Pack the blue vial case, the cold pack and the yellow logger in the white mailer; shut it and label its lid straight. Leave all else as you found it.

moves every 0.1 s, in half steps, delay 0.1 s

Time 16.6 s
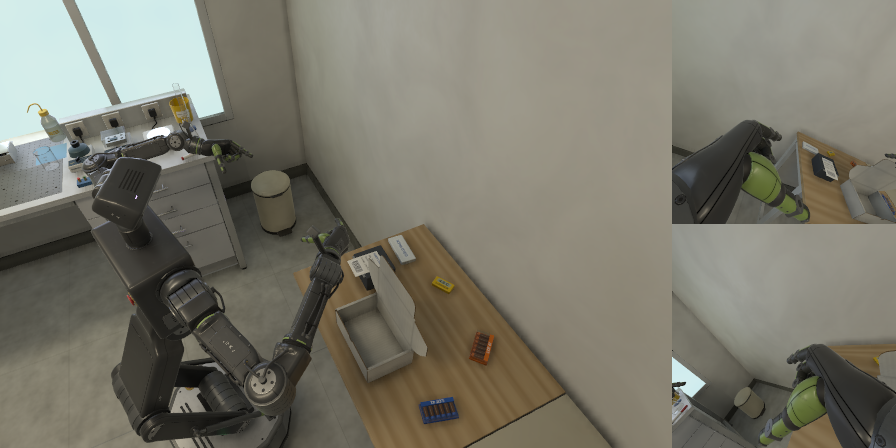C545 R476721467447542574581500558072t515488623i515605624m506544575r490540566l479539560e453713347 L400721555565542437430500428071t515512623i515396624m506456574r490460566l478461559e279719551

hold
hold
R500498498
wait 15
B502497497
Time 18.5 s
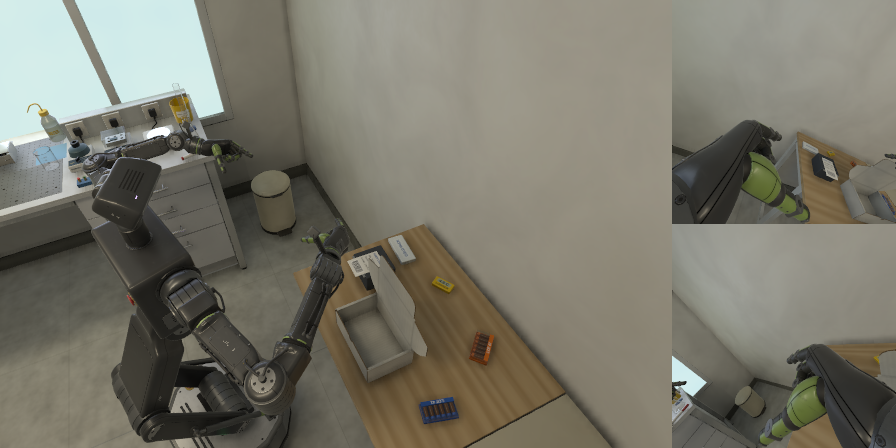C545 R476721467447542573581500559072t515488623i515605624m506544575r490540566l479539560e453712347 L400721555565542437430500428071t515512623i515396624m506456574r490460566l478461559e279719551

B507488490
B513477481
B519465472
B525456465
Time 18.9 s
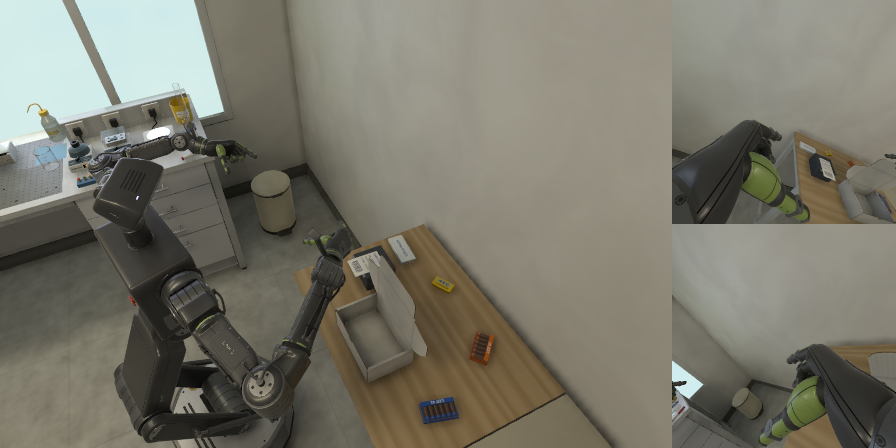C545 R482721461450543575583500555072t515488623i515605624m506544575r490540566l479539560e457712339 L409721551563541434427500431071t515512623i515396624m506456574r490460566l478461559e294719552

B528449460
L510498497500500502500 B530445456
B530444455
B529446456
